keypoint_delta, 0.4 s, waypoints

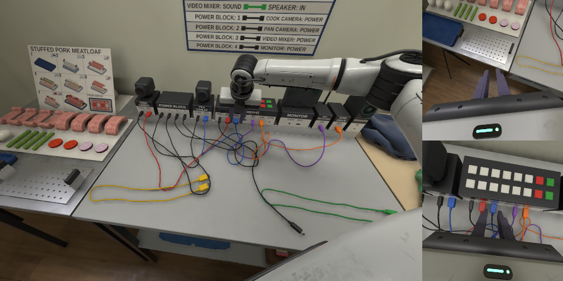R 102 417 538, 5 92 39, 99 0 -13, 28. L -475 337 141, -18 87 47, 93 0 36, 20. Base. Head -22 45. Camera 503, 0 71 71, 100 0 0

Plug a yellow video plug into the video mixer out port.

R449478437525504498519504474 L500500500 B500500500 E501500
